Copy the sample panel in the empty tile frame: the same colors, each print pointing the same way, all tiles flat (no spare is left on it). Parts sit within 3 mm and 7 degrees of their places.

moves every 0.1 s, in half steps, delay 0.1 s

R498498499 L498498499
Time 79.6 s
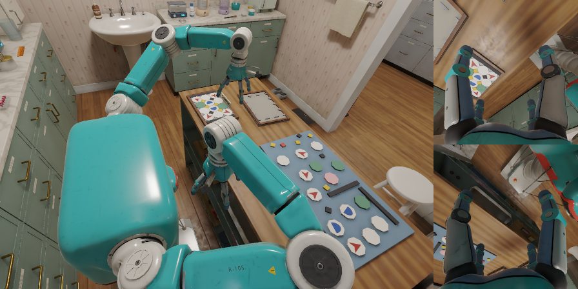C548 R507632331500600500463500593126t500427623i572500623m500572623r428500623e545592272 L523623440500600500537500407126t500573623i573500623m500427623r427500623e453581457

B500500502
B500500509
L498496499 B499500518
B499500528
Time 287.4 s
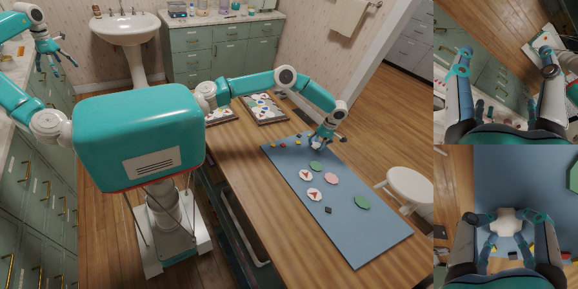C548 R637683427500600500401500517043t500473623i530500623m500530623r471500623e571605444 L324623471500600500591500541126t500573623i573500623m500427623r427500623e310581400

R489462517500502500500t500518492i472500487m500473488r527500488
R479456536500504500500t500519492i471500487m500472487
R470456560502506501500t500520491i470500485m500471486r529500486
R460462578502508501500i469500485m500470485r530500486
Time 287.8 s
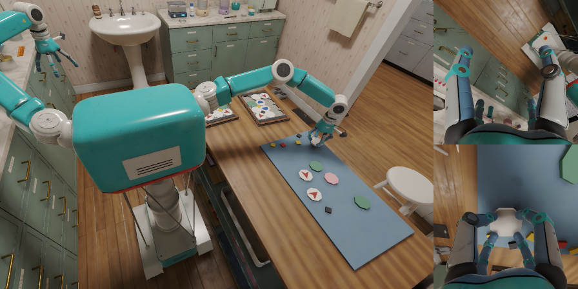C548 R635677431500600500402500519043t500473623i530500624m500529623r471500623e568603452 L324623471500600500591500541126t500573623i573500623m500427623r427500623e310581400

R454474586500508500500t500521490i468500484m500469484r531500485e451490588
R452484592499506502500t500522490i467500483m500467483r532500484e448492578
R452492592499506502500t500523489i466500482m500467482r533500483e446496572
R452496592500508500500e445496565
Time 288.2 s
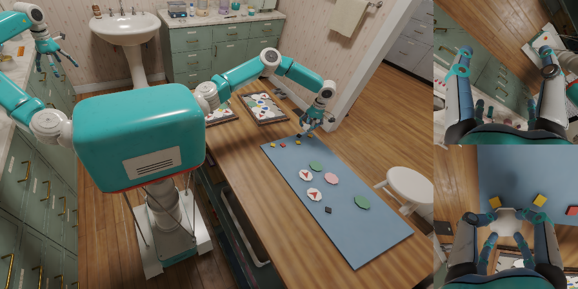C548 R625671450500600501403500524043t500473623i530500624m500529623r471500623e558601471 L324623471500600500591500541126t500573623i573500623m500427623r427500623e310581400

R451496594500508500500
R452496592500506500500
R452498592500506500500
R452498592500506500500
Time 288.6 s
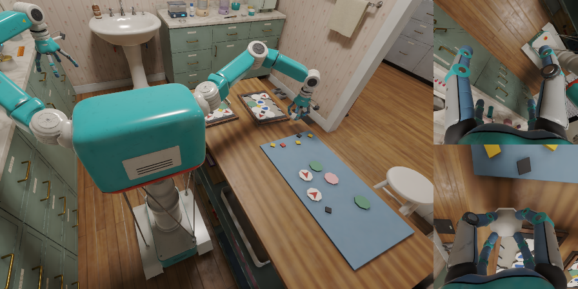C548 R615671471500600500404500529043t500473623i530500623m500529623r471500623e545600485 L324623471500600500591500541126t500573623i573500623m500427623r427500623e310581400

R450498594499508502500e442510541
R450498594501508502500e445518538
R452500592502506501500e449512531
R454504591500506500500
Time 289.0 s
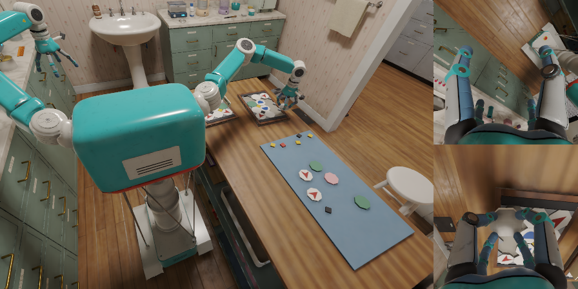C548 R604671492500600500406500534043t500473623i530500623m500529623r471500623e533602494 L324623471500600500591500541126t500573623i573500623m500427623r427500623e310581400

R456516587500506500500
R458528579500506500500
R467528563500506500500
R476522545502506501500
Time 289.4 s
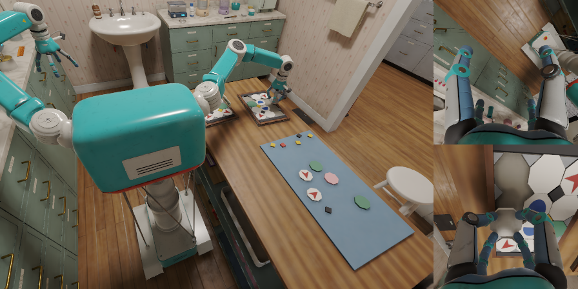C548 R594675512500600500408500539043t500473623i530500623m500529623r471500623e524606499 L324623471500600500591500541126t500573623i573500623m500427623r427500623e310581400

R486514527502504501500
R494506515
R498502506
hold
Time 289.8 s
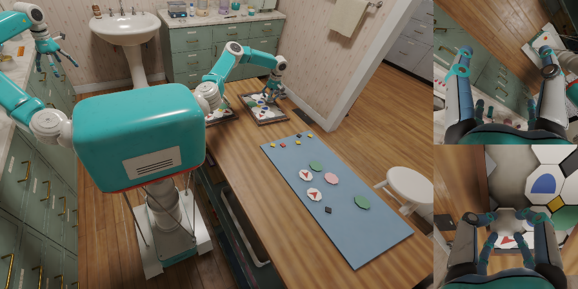C548 R590679519500600501409499541043t500473623i530500624m500529623r471500623e522609501 L324623471500600500591500541126t500573623i573500623m500427623r427500623e310581400

hold
hold
hold
R501496498500502500500
hold
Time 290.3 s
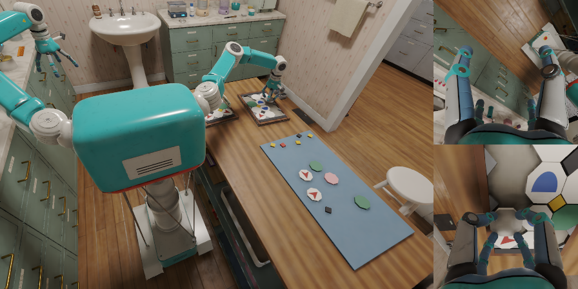C548 R590679519500600501409499542043t500473623i530500623m500529623r471500623e522609501 L324623471500600500591500541126t500573623i573500623m500427623r427500623e310581400

R501498498
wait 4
R501496498
R501496496
hold
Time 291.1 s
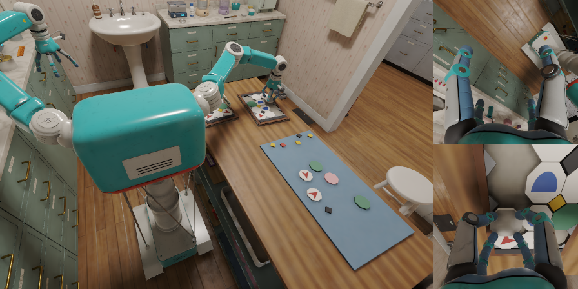C548 R590679519500600501409499542043t500473623i530500623m500529623r471500623e522609501 L324623471500600500591500541126t500573623i573500623m500427623r427500623e310581400

hold
hold
R501498498
R501502496500498500500
R501506496
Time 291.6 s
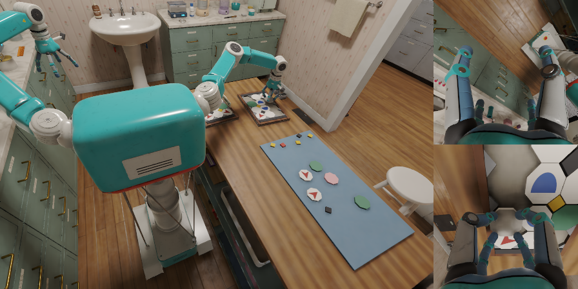C548 R590679519500600501409499542043t500473623i530500624m500529623r471500623e522609501 L324623471500600500591500541126t500573623i573500623m500427623r427500623e310581400

R501506498
R501506498
R501506498
R501506498
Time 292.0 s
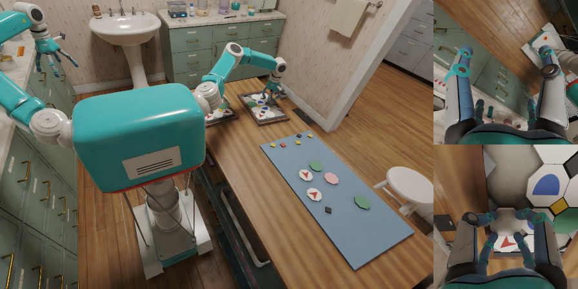C548 R590681519500600500409500541043t500473623i530500623m500529623r471500623e522610501 L324623471500600500591500541126t500573623i573500623m500427623r427500623e310581400

R500506500
R500504500
hold
hold
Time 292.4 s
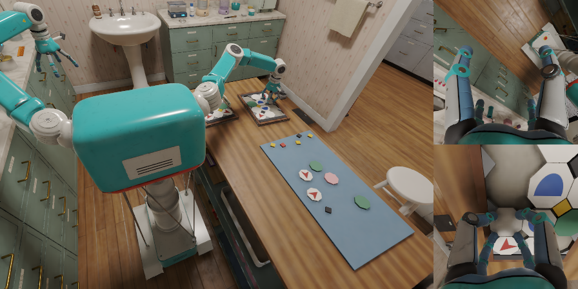C548 R590683519500600500409499541043t500473623i530500623m500529623r471500623e522611501 L324623471500600500591500541126t500573623i573500623m500427623r427500623e310581400

hold
Rt500520490i469500484m500469484r530500485
Rt500510496i481500493m500482493r517500493
Rt500498500i498500499m500498499r502500499
Rt500493501i504500500m500504500r495500501
Rt500492501m500505500r495500501
Ri505500499m500506500r494500500
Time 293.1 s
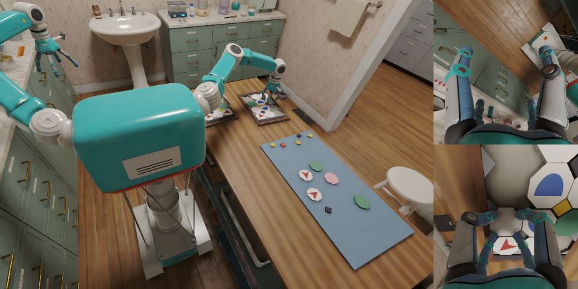C548 R590683519500600500409500541047t500470623i531500623m500530623r470500623e522611501 L324623471500600500591500541126t500573623i573500623m500427623r427500623e310581400

Rt500498500i502500500m500503500r497500500
Rm500501500r499500500
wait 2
R501486498
R502474494
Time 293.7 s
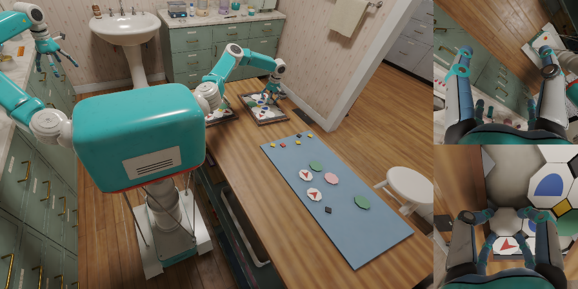C548 R590683519500600500409500541055t500466623i534500623m500534623r466500624e522611501 L324623471500600500591500541126t500573623i573500623m500427623r427500623e310581400

R506462479500502500500
R512456458t500496500i504500500m500504500r496500500
R520464433500502500500t500495500i506500500m500505500r495500500
R525476414500502500500t500495500m500505500
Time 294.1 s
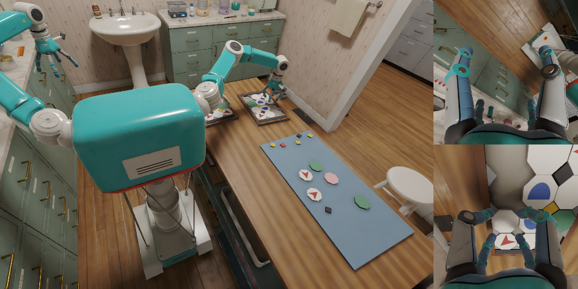C548 R592675514500600500409500542056t500465623i534500623m500535623r465500624e522606500 L324623471500600500591500541126t500573623i573500623m500427623r427500623e310581400

R529486402500504500500
R532494399
R532498397498502499500
R531498394498504499500
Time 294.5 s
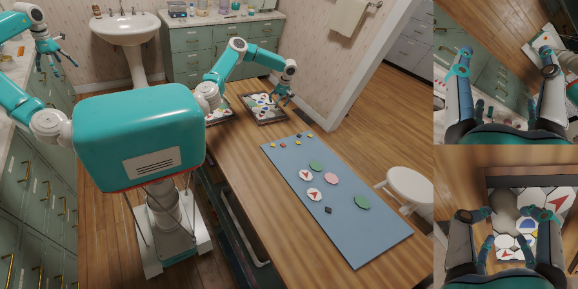C548 R598673494500600500410500544065t500461623i539500623m500539623r461500624e527602497 L324623471500600500591500541126t500573623i573500623m500427623r427500623e310581400

R530496396500504500500
R530496396
R531498394500502500500
R533498395500504500500
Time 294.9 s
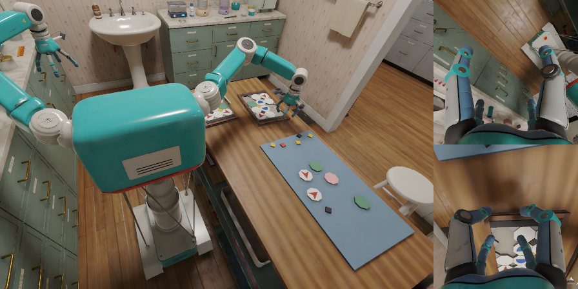C548 R604672471500600500411500546065t500460623i539500623m500539623r461500624e537600491 L324623471500600500591500541126t500573623i573500623m500427623r427500623e310581400

R532498397500504500500
R530498396500504500500
R530498396
R530498396498504499500
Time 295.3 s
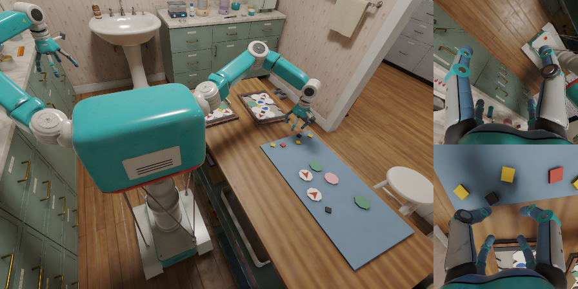C548 R611673448500600500413500549065t500460623i539500623m500539623r461500624e549600481 L324623471500600500591500541126t500573623i573500623m500427623r427500623e310581400

R532496397
R532496397500502500500
R530498396500504500500
R530502398500504500500
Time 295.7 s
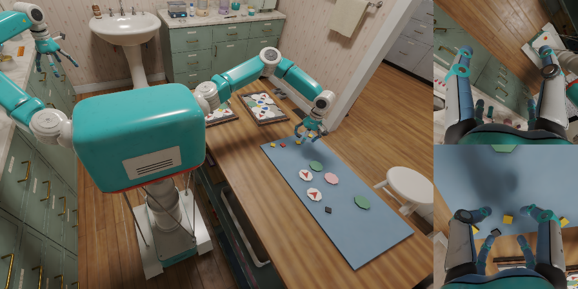C548 R618672425500600500414500551065t500460623i539500623m500539623r461500624e561600466 L324623471500600500591500541126t500573623i573500623m500427623r427500623e310581400

R528512404
R526522412500502500500
R521524429500504500500
R515522448
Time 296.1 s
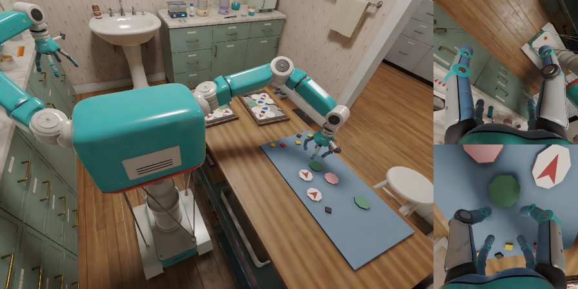C548 R624675403500600500415500553065t500460623i539500623m500539623r461500624e569601447 L324623471500600500591500541126t500573623i573500623m500427623r427500623e310581400

R512514468
R507508483
hold
R501500498500502500500
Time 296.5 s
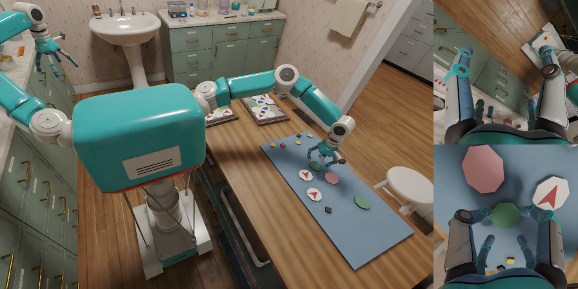C548 R626679395500600500416500554065t500460623i539500623m500539623r461500624e572603438 L324623471500600500591500541126t500573623i573500623m500427623r427500623e310581400

hold
hold
hold
R497506497
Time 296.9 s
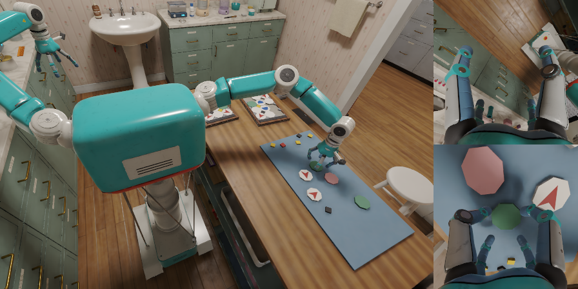C548 R626679395500600500416500554065t500460623i539500623m500539623r461500624e572603438 L324623471500600500591500541126t500573623i573500623m500427623r427500623e310581400

R496514493
R499518496
R501516498
R500512500
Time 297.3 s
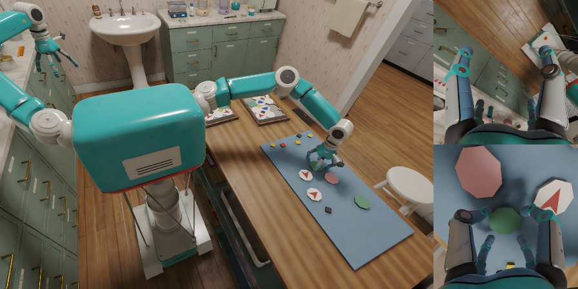C548 R626683394500600500416500554065t500460623i539500623m500539623r461500624e572604437 L324623471500600500591500541126t500573623i573500623m500427623r427500623e310581400

R501508498
hold
hold
Rt500505500i496500500m500496500r505500500
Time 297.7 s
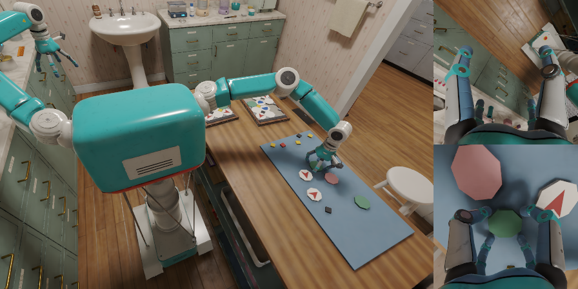C548 R626684394500600500416500554065t500460623i539500623m500539623r461500624e572605436 L324623471500600500591500541126t500573623i573500623m500427623r427500623e310581400

Rt500512500i488500500m500488500r513500500
R500498500t500512500i488500500
Ri488500500m500489500r508500500
Rt500506497i493500497m500493497r509500496
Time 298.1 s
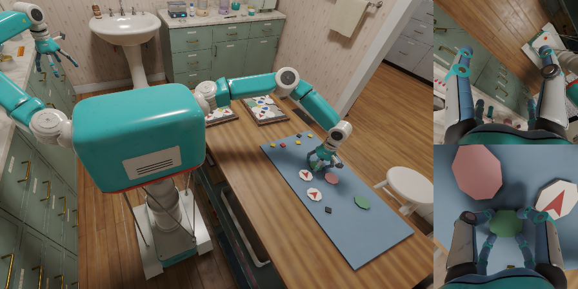C548 R626684394500600500416500554052t500467624i533500624m500533624r467500624e572605436 L324623471500600500591500541126t500573623i573500623m500427623r427500623e310581400

Rm500493497
Ri494500497r509500496
Rt500506499i492500498m500492498r510500498
Rt500506500i490500498m500490498r511500498
Rt500507499i488500497m500489497r513500497
Rt500507498i487500496m500488496r514500496
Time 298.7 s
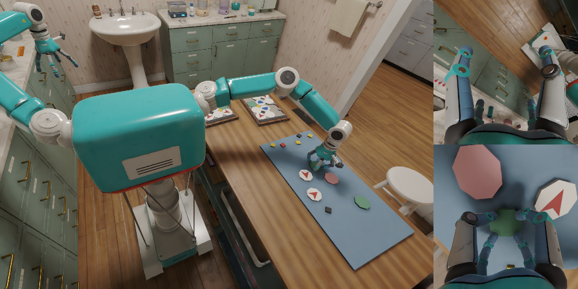C548 R626684394500600500416500554044t500473623i530500623m500530623r471500623e572605436 L324623471500600500591500541126t500573623i573500623m500427623r427500623e310581400

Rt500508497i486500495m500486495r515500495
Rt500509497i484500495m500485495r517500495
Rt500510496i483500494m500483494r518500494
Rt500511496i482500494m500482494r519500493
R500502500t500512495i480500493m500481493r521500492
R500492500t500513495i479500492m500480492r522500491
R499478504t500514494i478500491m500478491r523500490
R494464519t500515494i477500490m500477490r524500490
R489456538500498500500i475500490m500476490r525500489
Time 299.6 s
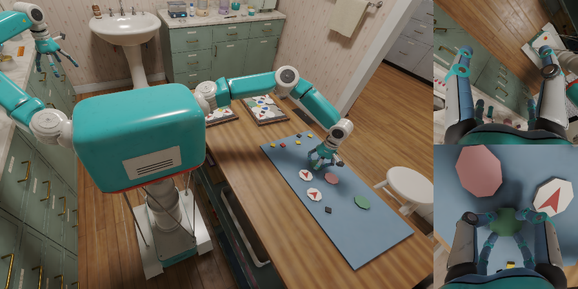C548 R625681395500600500416500555043t500473623i530500623m500530623r471500623e572604437 L324623471500600500591500541126t500573623i573500623m500427623r427500623e310581400

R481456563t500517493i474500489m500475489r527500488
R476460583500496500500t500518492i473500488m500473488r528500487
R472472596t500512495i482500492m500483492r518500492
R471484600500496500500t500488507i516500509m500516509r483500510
